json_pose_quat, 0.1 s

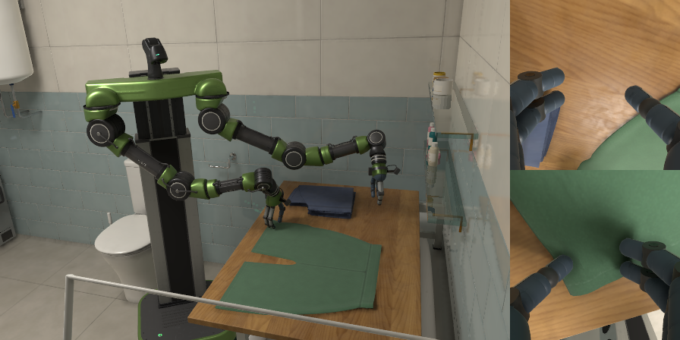R 267 425 18, 0 0 -100, 61 -79 0, 42, tips 0 -29 146, 12 30 147, -12 30 146. L 404 828 129, 0 0 -100, 95 -30 0, 55, tips 0 37 146, 12 -35 147, -12 -35 147. Base. Camera 1908 -27 909, -91 21 -35, 24 97 -5
{"right": {"position": [0.267, 0.425, 0.018], "rotation": [0.001, -0.947, -0.320, -0.002], "gripper": 0.042, "thumb": [0.000, -0.029, 0.146], "index": [0.012, 0.030, 0.147], "middle": [-0.012, 0.030, 0.146]}, "left": {"position": [0.404, 0.828, 0.129], "rotation": [0.001, -0.806, -0.592, -0.001], "gripper": 0.055, "thumb": [0.000, 0.037, 0.146], "index": [0.012, -0.035, 0.147], "middle": [-0.012, -0.035, 0.147]}, "base": [0.000, 0.000, 0.000]}

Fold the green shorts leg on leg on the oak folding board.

{"right": {"position": [0.270, 0.422, 0.015], "rotation": [0.003, -0.947, -0.321, 0.000], "gripper": 0.033, "thumb": [0.000, -0.024, 0.146], "index": [0.012, 0.025, 0.147], "middle": [-0.012, 0.025, 0.146]}, "left": {"position": [0.405, 0.829, 0.128], "index": [0.012, -0.036, 0.147], "middle": [-0.012, -0.036, 0.147]}}
